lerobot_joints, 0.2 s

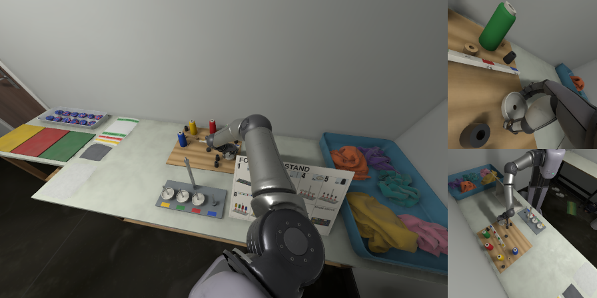R joints 99 47 26 70 85 62 -46, 467 -469 42, 0 0 -100, -27 -96 0, 53, tips 13 7 105, 20 73 105, 5 72 105, -8 34 48. Torso joints 825. Base. Head -45 49. Camera 107 -58 715, 46 -47 -75, -71 -70 0
{"j1.pos": 99.2, "j2.pos": 47.2, "j3.pos": 26.4, "j4.pos": 69.7, "j5.pos": 85.2, "j6.pos": 62.2, "j7.pos": -45.7, "grip.pos": 65, "thumb_x.pos": 13.2, "thumb_y.pos": 7.4, "thumb_z.pos": 104.7, "index_x.pos": 19.6, "index_y.pos": 73.0, "index_z.pos": 105.4, "middle_x.pos": 5.1, "middle_y.pos": 72.3, "middle_z.pos": 105.1, "ring_x.pos": -8.1, "ring_y.pos": 33.7, "ring_z.pos": 48.3, "t1.pos": 825.2, "forward.pos": 0.0, "left.pos": 0.0, "turn_left.pos": 0.0, "pan.pos": -45.3, "tilt.pos": 48.7}

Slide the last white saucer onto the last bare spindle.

{"j1.pos": 111.7, "j2.pos": 49.7, "j3.pos": 24.1, "j4.pos": 82.3, "j5.pos": 83.2, "j6.pos": 69.8, "j7.pos": -42.1, "grip.pos": 47, "thumb_x.pos": 13.7, "thumb_y.pos": 17.3, "thumb_z.pos": 104.3, "index_x.pos": 19.9, "index_y.pos": 68.2, "index_z.pos": 105.4, "middle_x.pos": 5.2, "middle_y.pos": 66.9, "middle_z.pos": 104.4, "ring_x.pos": -8.1, "ring_y.pos": 34.8, "ring_z.pos": 47.5, "t1.pos": 825.2, "forward.pos": 0.2, "left.pos": 0.1, "turn_left.pos": 0.0, "pan.pos": -45.3, "tilt.pos": 48.6}
